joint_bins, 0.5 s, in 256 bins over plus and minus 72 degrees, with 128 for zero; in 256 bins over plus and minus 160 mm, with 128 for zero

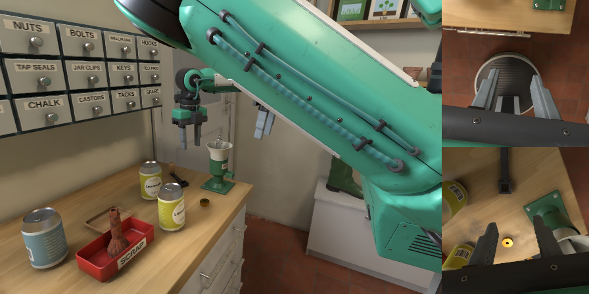R joints 105 23 -99 82 -75 89 -101, 653 -88 160, -1 0 -100, -37 -93 0, 46. L joints 123 16 -91 117 -67 84 -89, 396 -30 251, 16 -2 -99, -16 -99 0, 42. Torso joints 577. Camera 257 563 412, 38 -87 -33, -91 -41 3

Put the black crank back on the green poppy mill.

118 123 123 121 121 118 144 107 128 128 128 128 128 128 128 97 128
